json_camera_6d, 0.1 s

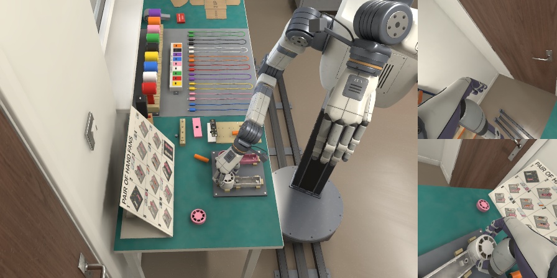R 71 154 1482, -3 61 79, -80 46 -38, 49, tips 14 11 124, 24 75 125, 5 76 124, -10 43 56, -22 42 51. L 232 -11 744, -3 60 80, 41 -72 56, 96, tips 15 12 123, 21 -106 124, 4 -106 125, -13 -107 122, -28 -104 102. Base. Camera 1342, 2 -60 -80
{"right": {"position": [0.071, 0.154, 1.482], "rotation": [0.594, 0.644, -0.482, -0.804, 0.457, -0.381], "gripper": 0.049, "thumb": [0.014, 0.011, 0.124], "index": [0.024, 0.075, 0.125], "middle": [0.005, 0.076, 0.124], "ring": [-0.010, 0.043, 0.056], "little": [-0.022, 0.042, 0.051]}, "left": {"position": [0.232, -0.011, 0.744], "rotation": [-0.910, -0.345, 0.228, 0.413, -0.722, 0.555], "gripper": 0.096, "thumb": [0.015, 0.012, 0.123], "index": [0.021, -0.106, 0.124], "middle": [0.004, -0.106, 0.125], "ring": [-0.013, -0.107, 0.122], "little": [-0.028, -0.104, 0.102]}, "base": [0.000, 0.000, 0.000]}

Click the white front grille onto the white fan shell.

{"right": {"position": [0.071, 0.162, 1.498], "rotation": [0.594, 0.647, -0.478, -0.804, 0.466, -0.369], "gripper": 0.035, "thumb": [0.020, 0.062, 0.107], "index": [0.021, 0.050, 0.118], "middle": [0.005, 0.053, 0.116], "ring": [-0.011, 0.043, 0.055], "little": [-0.021, 0.041, 0.051]}, "left": {"position": [0.232, -0.011, 0.745], "rotation": [-0.910, -0.345, 0.228, 0.413, -0.722, 0.555], "gripper": 0.096, "thumb": [0.015, 0.012, 0.123], "index": [0.021, -0.106, 0.124], "middle": [0.004, -0.106, 0.125], "ring": [-0.013, -0.107, 0.122], "little": [-0.028, -0.104, 0.102]}, "base": [0.000, 0.000, 0.000]}
